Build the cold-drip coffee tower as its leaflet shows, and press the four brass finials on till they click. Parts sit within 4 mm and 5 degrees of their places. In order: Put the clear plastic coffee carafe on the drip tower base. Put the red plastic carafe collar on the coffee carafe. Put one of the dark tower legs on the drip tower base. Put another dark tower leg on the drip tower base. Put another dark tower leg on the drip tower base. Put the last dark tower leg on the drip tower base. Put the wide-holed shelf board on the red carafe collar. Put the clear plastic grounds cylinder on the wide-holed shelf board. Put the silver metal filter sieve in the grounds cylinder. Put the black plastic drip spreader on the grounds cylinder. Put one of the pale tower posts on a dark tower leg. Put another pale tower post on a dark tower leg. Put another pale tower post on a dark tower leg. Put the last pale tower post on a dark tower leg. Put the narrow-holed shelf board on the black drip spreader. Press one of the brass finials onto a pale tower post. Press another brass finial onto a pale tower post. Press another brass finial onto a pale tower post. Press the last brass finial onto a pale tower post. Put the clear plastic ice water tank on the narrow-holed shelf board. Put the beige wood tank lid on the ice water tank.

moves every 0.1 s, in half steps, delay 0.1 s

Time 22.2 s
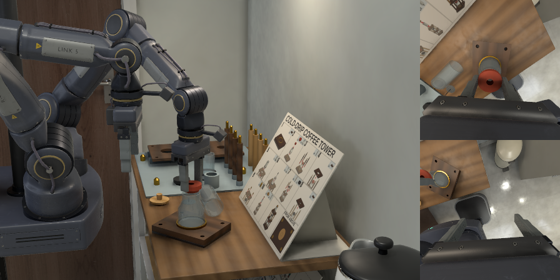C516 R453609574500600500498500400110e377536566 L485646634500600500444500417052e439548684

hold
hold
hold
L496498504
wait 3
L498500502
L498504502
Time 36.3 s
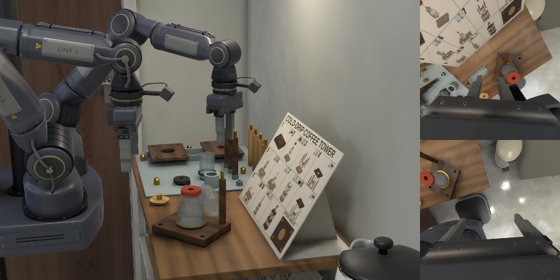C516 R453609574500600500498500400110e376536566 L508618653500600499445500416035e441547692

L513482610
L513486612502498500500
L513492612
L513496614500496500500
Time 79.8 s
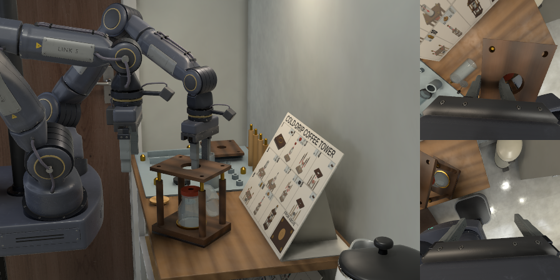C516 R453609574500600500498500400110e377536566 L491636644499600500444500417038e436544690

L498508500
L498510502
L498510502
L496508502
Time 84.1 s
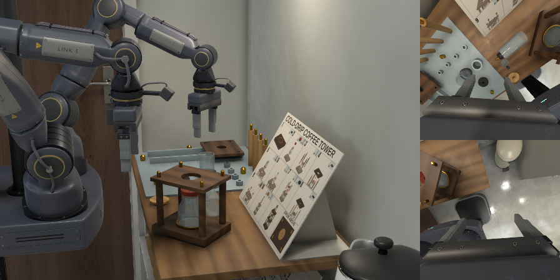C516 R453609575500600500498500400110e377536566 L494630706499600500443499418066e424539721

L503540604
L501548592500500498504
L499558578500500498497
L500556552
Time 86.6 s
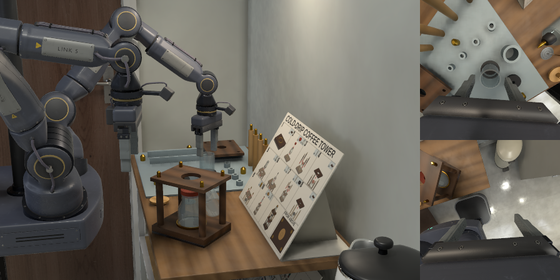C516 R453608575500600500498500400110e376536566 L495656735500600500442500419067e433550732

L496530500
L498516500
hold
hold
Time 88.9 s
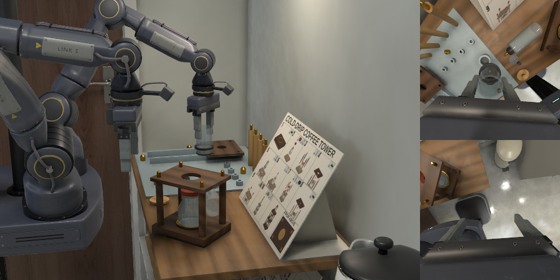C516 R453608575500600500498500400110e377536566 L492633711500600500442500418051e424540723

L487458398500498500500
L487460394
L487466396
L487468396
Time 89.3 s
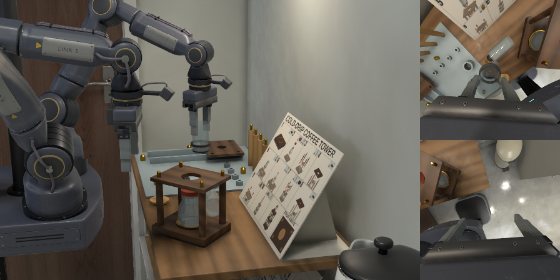C516 R453609575500600500498500400110e377536566 L490624688500600500443500418051e422536715

L487472394
L487474392
L487478392498498500500
L487482392
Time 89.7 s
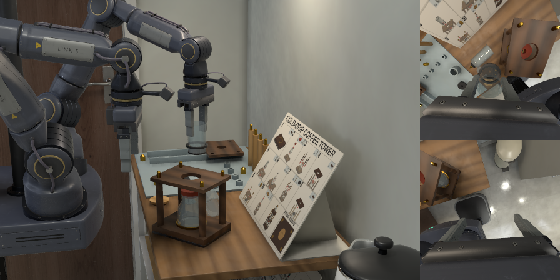C516 R453609574500600500498500400110e377536566 L488618665500600500443500418051e424536706

L487488392
L487492396500500500500
L489502412
L491512434
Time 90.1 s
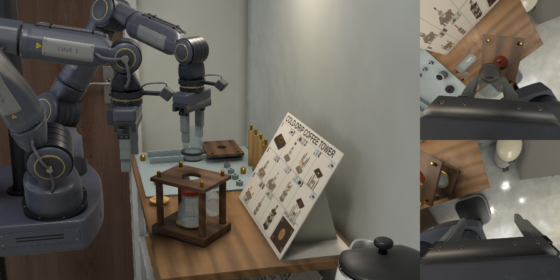C516 R453609574500600500498500400110e377536566 L485616642500600500444500417051e428538694

L494522462
L496526484
L498520498
L498512502
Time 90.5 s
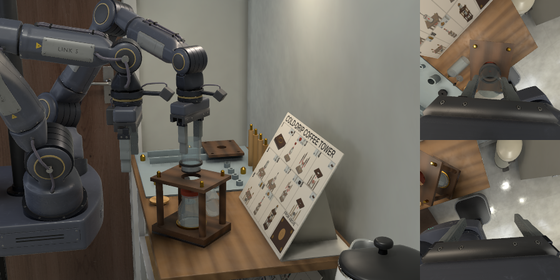C516 R453609574500600500498500400110e377536566 L485621634500600500444500417051e431540687

L498506502
L498502502
hold
hold
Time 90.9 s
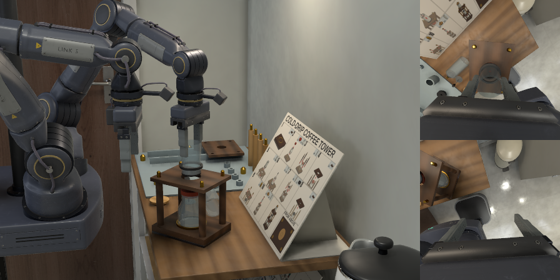C516 R453609574500600500498500400110e377536566 L485623634500600500444500417051e432541687

hold
hold
L496498504
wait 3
L498500502
L496504502
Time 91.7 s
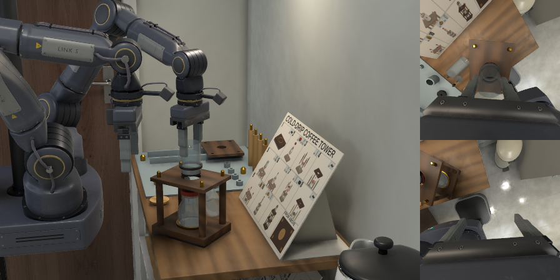C516 R453609574500600500498500400110e377536566 L485623635500600500444500417051e431541687

L496508502
L496510502
L496510502
L498510502
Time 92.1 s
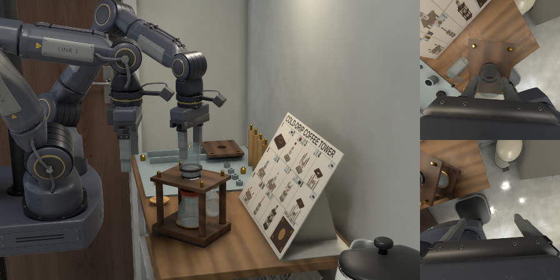C516 R453609574500600500498500400110e377536566 L484625635500600500444500417051e432541687

L498508502
L498508502
L498508502
L498510502
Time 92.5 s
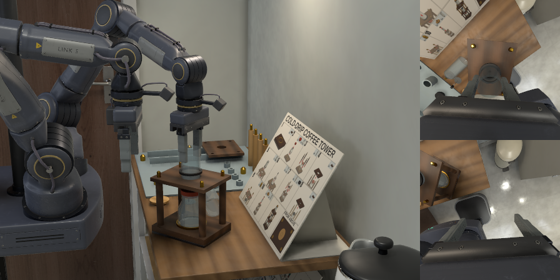C516 R453609574500600500498500400110e377536566 L484627635500600500444500417051e432541687

L496510502
L496508502
L498506502
hold
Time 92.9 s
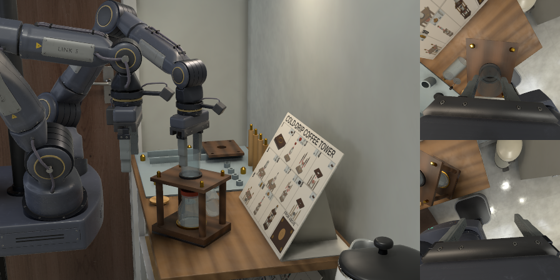C516 R453609574500600500498500400110e377536566 L484629635500600500444500417051e433542686

hold
L498498502
hold
hold
hold
L498498502500500500514
L498498502500500500513
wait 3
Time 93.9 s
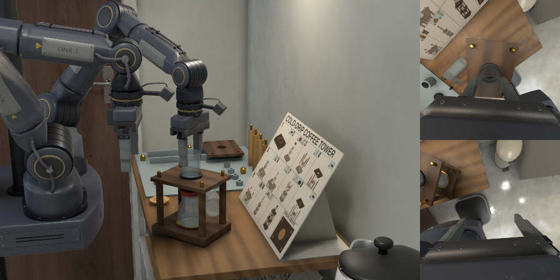C516 R453609574500600500498500400110e377536566 L485629635500600500444500417051e433542686

hold
hold
L496484502
L496466502
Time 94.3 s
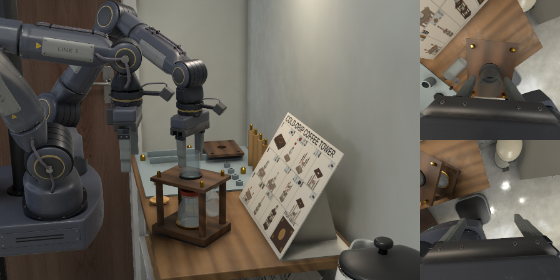C516 R453609574500600500498500400110e377536566 L484629635499600500444500417064e433542686

L498448502500500498503
L498436504500500500492
L496440516
L496454532500500500479
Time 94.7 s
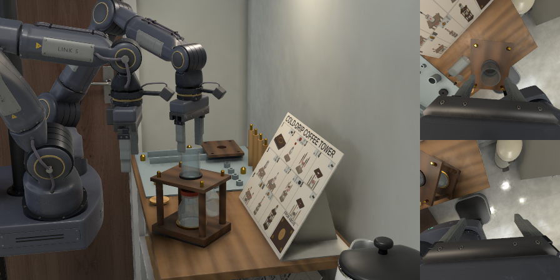C516 R453609574500600500498500400110e377536566 L484618635500600500444500417066e430540688

L495478558
L493502580500500500488
L491524594
L491538596500502500496
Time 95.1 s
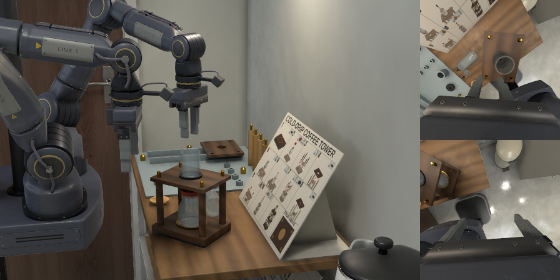C516 R453609574500600500498500400110e377536566 L484615649500600500444500417034e426536696

L491550594
L493556590
L493564588
L493566582500502500500
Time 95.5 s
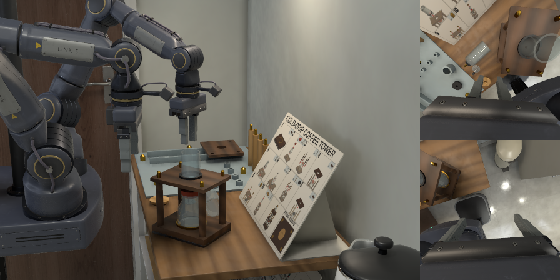C516 R453609574500600500498500400110e377536566 L482626668500600500443500418030e423535706

L491574576
L493578572
L493578556
L496576542
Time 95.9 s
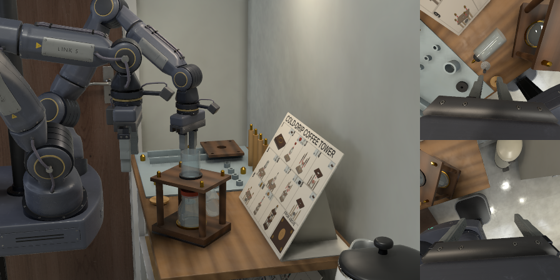C516 R453609575500600500498500400110e377536566 L481643684500600500443500418030e425537713

L498564524
L498548510500502498500
L496530502
L498516500
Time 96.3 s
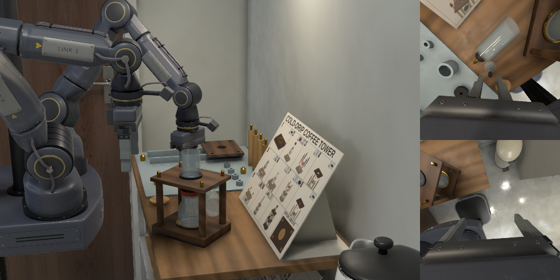C516 R453609575500600500498500400110e377536566 L481656689500600500442500419030e431541714

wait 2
L498498502
hold
L498500500
L498508500
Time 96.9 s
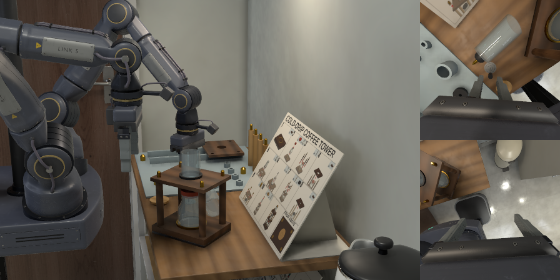C516 R453609575500600500498500400110e377536566 L481657689500600500442500419030e432542713

L498518500
L498522502
L498520502
L498514500
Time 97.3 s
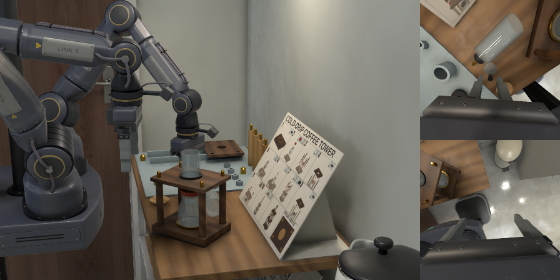C516 R453609575500600500498500400110e377536566 L481661689500600500442500419030e434544713

L498508500
L498504500502500500500
hold
L498498500500500500500
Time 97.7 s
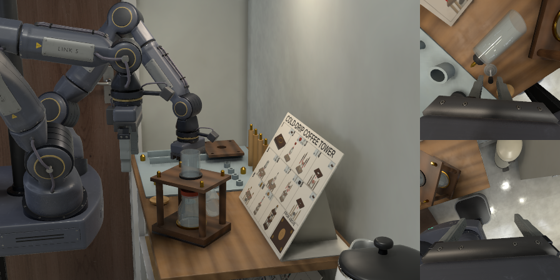C516 R453609575500600500498500400110e377536566 L481663689500600500442500419030e436545712

L498498502500500500470
hold
hold
hold
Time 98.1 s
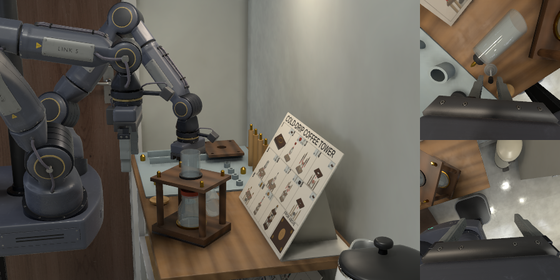C516 R453609575500600500498500400110e377536566 L481663689500600501442501419030e436545712

hold
L498498500
hold
L498484500
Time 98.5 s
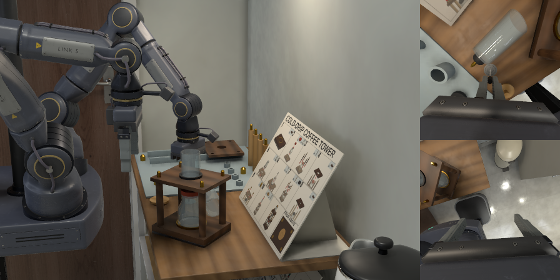C516 R453609575500600500498500400110e377536566 L481663689500600501442501419011e436545712

L496464498
L486442488
L472424476
L462418464500498500500
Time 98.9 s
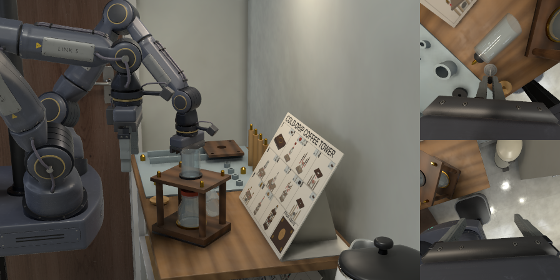C516 R453609575500600500498500400110e376536566 L480656688500600501442501419011e431541712

L456418456
L456418448
L461420444
L469422440
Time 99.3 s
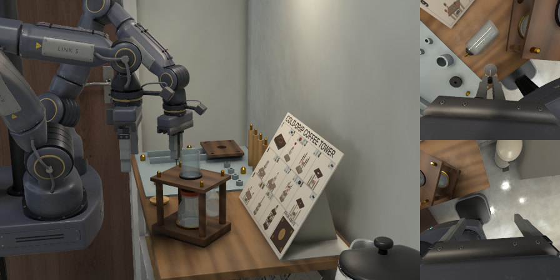C516 R453609575500600500498500400110e377536566 L472638678500600501442501418011e418534712

L473422438500498502500
L481418432
L489420432
L501424430498498500500
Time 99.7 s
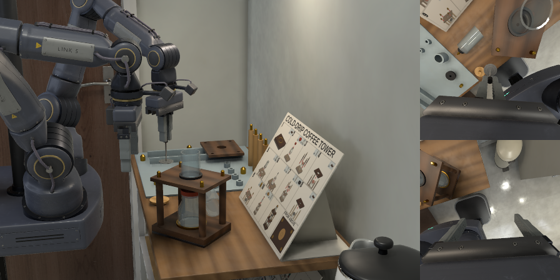C516 R453609574500600500498500400110e377536566 L466621664500600501443501418011e411530709

L513426430
L527430430
L539434430
L551450436
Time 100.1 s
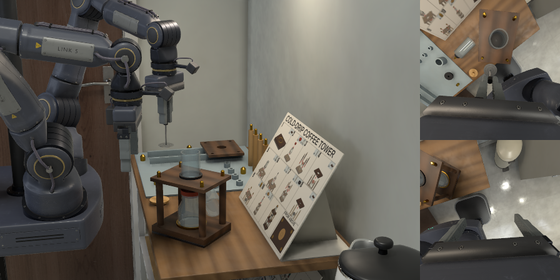C516 R453608574500600500498500400110e377536566 L469605649500600500444500417011e414531702

L561462441
L556488457
L546510474500498498500
L530524488
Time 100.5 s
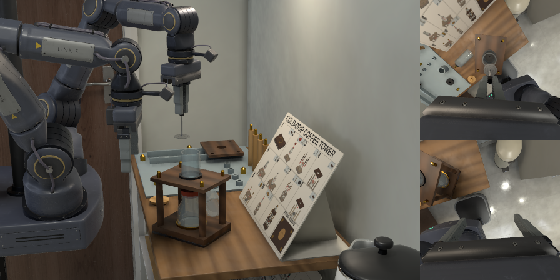C516 R453609574500600500498500400110e377536566 L480597636499600500444500417011e424536690

L510532498
L500526502
L498514502
L498506500
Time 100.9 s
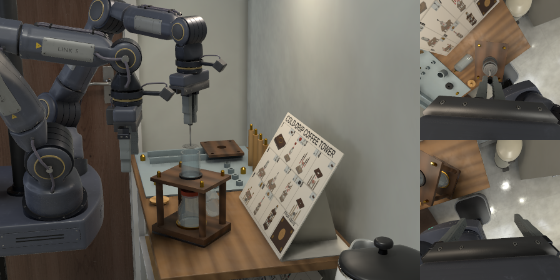C516 R453609574500600500498500400110e377536566 L485603635500600501445500417011e428538688

L498504502
hold
hold
hold
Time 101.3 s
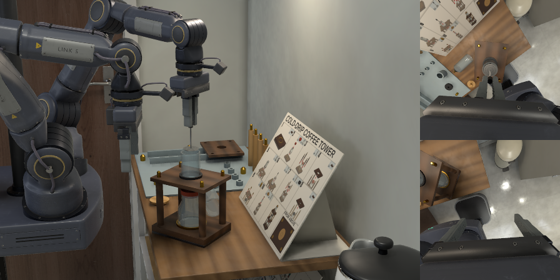C516 R453609574500600500498500400110e377536566 L485604634500600501445500417011e428538688

L496500502
L494504504502500500500
L494508504
L496512502
L498520502
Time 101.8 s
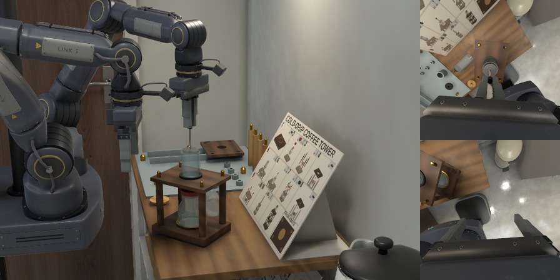C516 R453609574500600500498500400110e377536566 L484605635500600501445501417011e428538688

L498528502
L496540502
L496546502
L498550502
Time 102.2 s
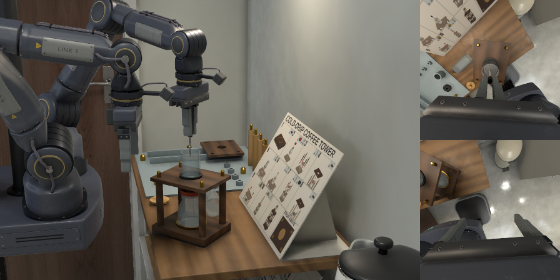C516 R453609574500600500498500400110e377536566 L484612635500600501445501417011e429539688

L498548502
L498544502
L498536502
L498526502
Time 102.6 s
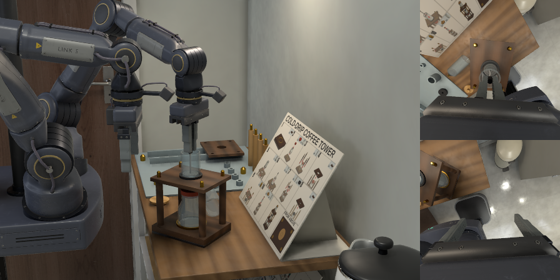C516 R453609574500600500498500400110e377536566 L484622635500600501445501417011e431541687

L498514502500500500500
hold
hold
hold
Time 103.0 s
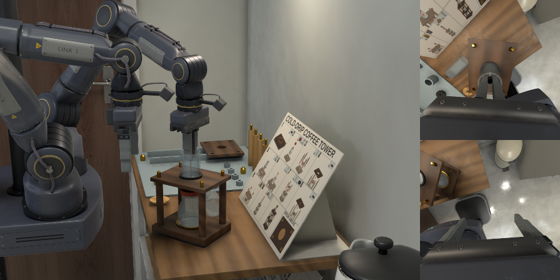C516 R453609574500600500498500400110e377536566 L484626635500600502445501417011e432542686

L496500502500500500514
L498500502500500500507
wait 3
L496498502
L496486502
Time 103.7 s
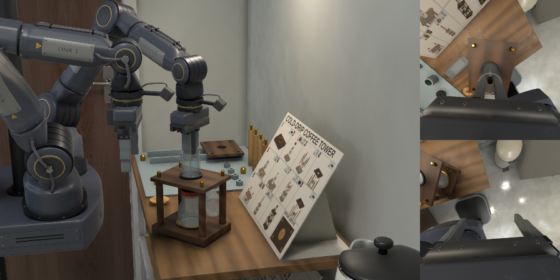C516 R453609574500600500498500400110e377536566 L484627635499600502445501417018e433542686

L498468502
L498456506500500500505
L496452514
L494460536500500500516
